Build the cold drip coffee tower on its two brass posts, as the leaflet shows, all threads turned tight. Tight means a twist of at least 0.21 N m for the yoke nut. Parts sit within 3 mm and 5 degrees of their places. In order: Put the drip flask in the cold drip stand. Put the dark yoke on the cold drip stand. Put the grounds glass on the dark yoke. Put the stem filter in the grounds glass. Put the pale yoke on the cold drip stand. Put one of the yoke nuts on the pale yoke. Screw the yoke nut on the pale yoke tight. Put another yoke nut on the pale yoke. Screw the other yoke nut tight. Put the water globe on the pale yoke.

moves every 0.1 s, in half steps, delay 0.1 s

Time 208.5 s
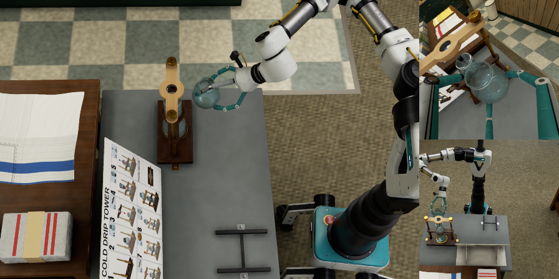C564 R506841466431572510568560541085t500452698i542526699m457526699e613786528

R480348506e493454496
R469350499e476452488
R457354490e459454480
R437374477500500500500e439456470
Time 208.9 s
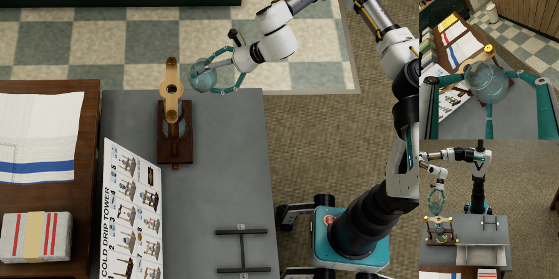C564 R502818467431572510568560541085t500452698i542526699m457526700e609778526

R420398465
R406434456
R401468450500500502500
R418492456
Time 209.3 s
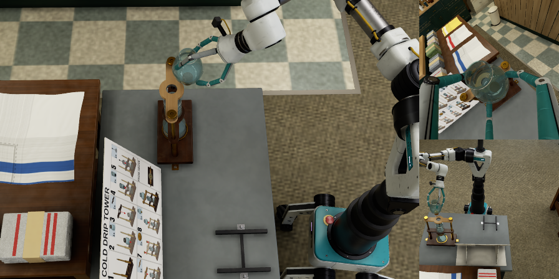C564 R488806461431572509569560541085t500452698i542526699m457526700e596773518

R442506468t500521497m532482493
R470506481
hold
hold
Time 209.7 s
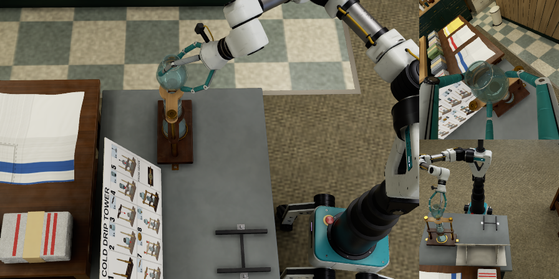C564 R480807458431572509569561540085t500452698i542525699m457526699e590773514

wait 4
R503494497
hold
hold
R503496495
R501498494500500498500
R501502494
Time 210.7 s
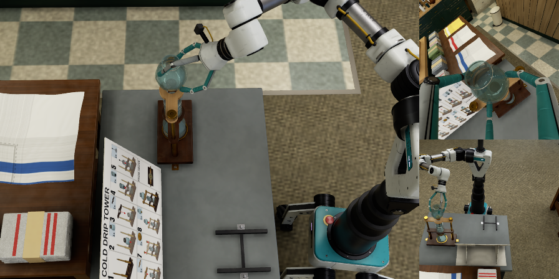C564 R480807457431572509568561540085t500452698i542525699m457526699e590774514

R499506496501500496500
R501508496
R501508496
R503510497
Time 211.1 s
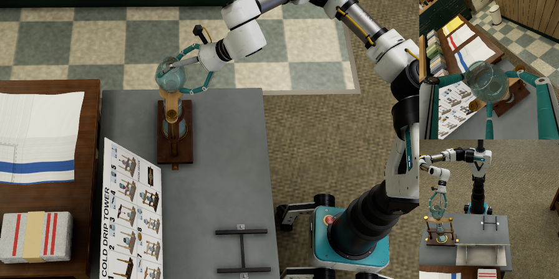C564 R480809457432573509569559541085t500452698i542525699m457526699e589774513

R503510497
R503510497
R503510497
R503510497
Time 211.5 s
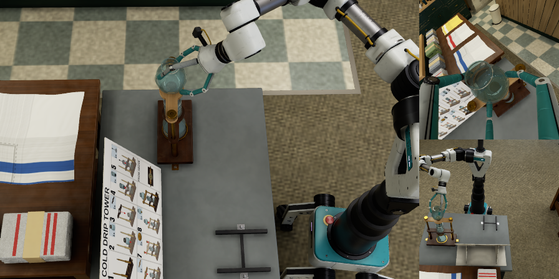C564 R480811457432573509570559541085t500452698i542525699m457526699e589775514

R503510497
R503510497
R503508497
R503510497
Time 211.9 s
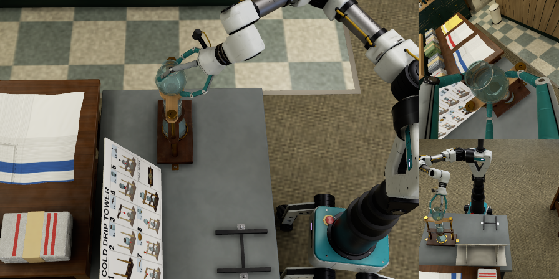C564 R480813457432573509570559541085t500452698i542525699m457526699e589776514

R502510498
R502510498
R502508498
hold
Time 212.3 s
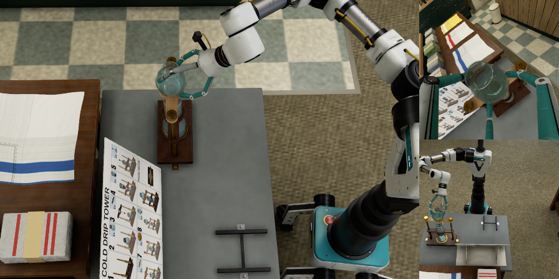C564 R480815457432573509569559541085t500452698i542525699m457526699e589777514

Rt500521498i469484493m531481493
R502496498
hold
hold
hold
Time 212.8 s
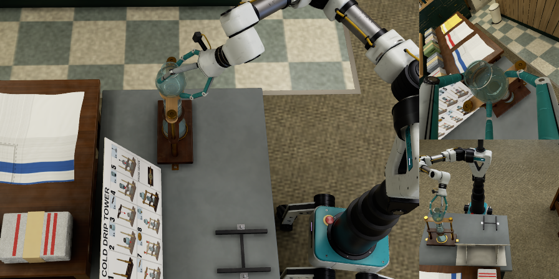C564 R480815457432573510569559541086t500451699i542525699m456525699e589777514

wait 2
R503498497t500519498i474487495m527485495
Rt500508500i489494499m511494499
Rt500499500i501500500m499500500
R503496497t500499500m499500500
Rt500499500i501501500m499501500
Rt500498500i501501500m499501500
Rt500496500i503502500m497502500
Rt500491500i508504500m492504500
Ri507504500m494503500
hold
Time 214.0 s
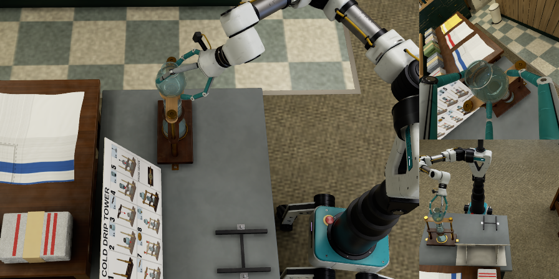C564 R480815457432573509569559541104t500442699i550529699m449529699e589777514

hold
hold
R515484497
R528470494
R551444491
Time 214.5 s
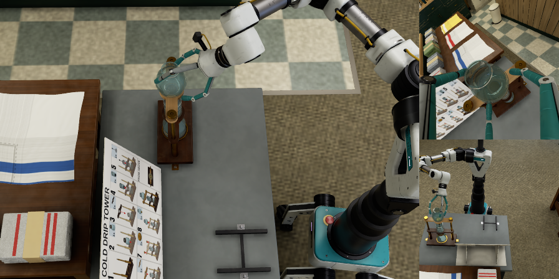C564 R481814457432573509569559541108t500440699i552530699m448530699e590776514

R569426487
R583414486
R592412484
R598418486
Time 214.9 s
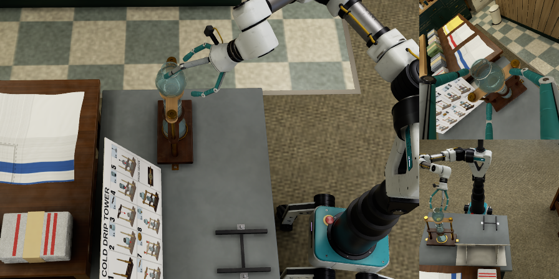C564 R491804456432573509569560541108t500440699i552530699m448530699e594772517

R600428484
R587446487
R566462491
R539480492
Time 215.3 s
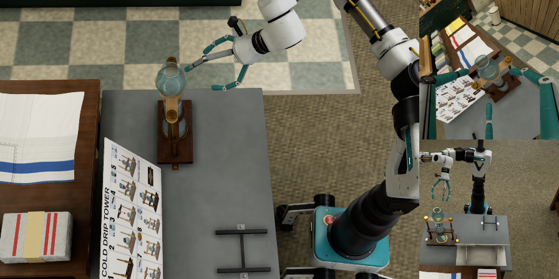C564 R505793454432572509569560541108t500440699i552530699m448530699e598768519

hold
hold
R505496497
hold
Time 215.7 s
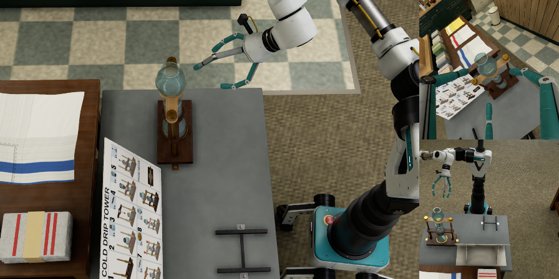C564 R508792453432573509569559541108t500440699i552530699m448530699e599767519

hold
hold
hold
hold
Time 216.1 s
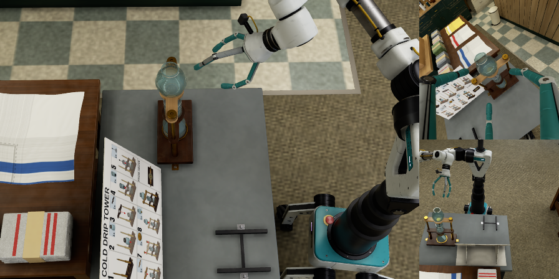C564 R509792454432573509569559541108t500440699i552530699m448530699e599767519

hold
hold
hold
hold
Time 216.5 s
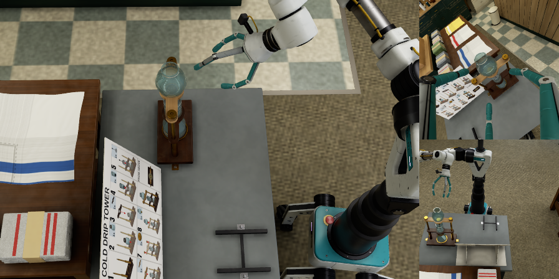C564 R509792454432573509569559541108t500440699i552530699m448530699e599767519

done
